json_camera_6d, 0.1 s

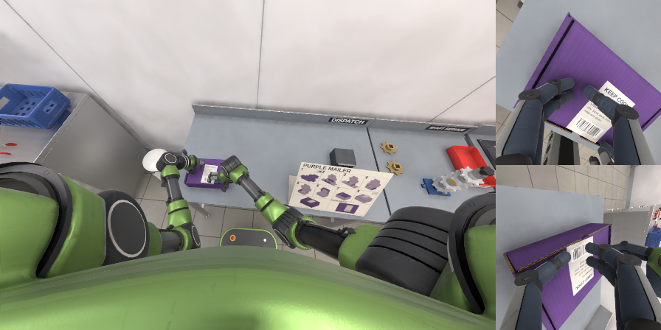R -188 86 910, -73 25 64, -68 -38 -63, 22, tips 0 -20 146, 12 19 147, -12 19 147. L -290 22 953, 1 28 96, 89 -44 11, 14, tips 0 16 146, 12 -15 146, -12 -15 146. Base. Camera 962, 0 -44 -90
{"right": {"position": [-0.188, 0.086, 0.910], "rotation": [-0.089, 0.891, -0.445, -0.679, -0.381, -0.628], "gripper": 0.022, "thumb": [0.000, -0.020, 0.146], "index": [0.012, 0.019, 0.147], "middle": [-0.012, 0.019, 0.147]}, "left": {"position": [-0.290, 0.022, 0.953], "rotation": [-0.451, -0.856, 0.254, 0.892, -0.437, 0.114], "gripper": 0.014, "thumb": [0.000, 0.016, 0.146], "index": [0.012, -0.015, 0.146], "middle": [-0.012, -0.015, 0.146]}, "base": [0.000, 0.000, 0.000]}

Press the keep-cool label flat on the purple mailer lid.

{"right": {"position": [-0.191, 0.083, 0.907], "rotation": [-0.089, 0.893, -0.440, -0.653, -0.386, -0.651], "gripper": 0.029, "thumb": [0.000, -0.024, 0.145], "index": [0.012, 0.023, 0.147], "middle": [-0.012, 0.023, 0.147]}, "left": {"position": [-0.290, 0.025, 0.958], "rotation": [-0.446, -0.858, 0.256, 0.895, -0.433, 0.110], "gripper": 0.014, "thumb": [0.000, 0.016, 0.146], "index": [0.012, -0.015, 0.146], "middle": [-0.012, -0.016, 0.147]}, "base": [0.000, 0.000, 0.001]}
